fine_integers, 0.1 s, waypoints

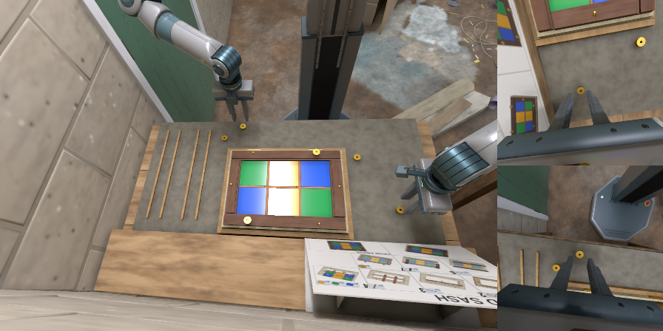R 291 -345 98, 1 0 -100, 2 100 0, 36. L 613 176 98, -1 0 -100, -100 2 1, 35. Base. Camera 880 -162 881, -44 -15 -89, -8 99 -13
29071,-34512,9764,291,31357,6,3552,61292,17601,9775,21944,-22430,-63,3468,0,0,0

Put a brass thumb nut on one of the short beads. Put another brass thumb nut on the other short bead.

28786,-34568,9747,175,31416,48,3552,61392,17847,9719,22068,-22391,-70,3468,-31,14,1
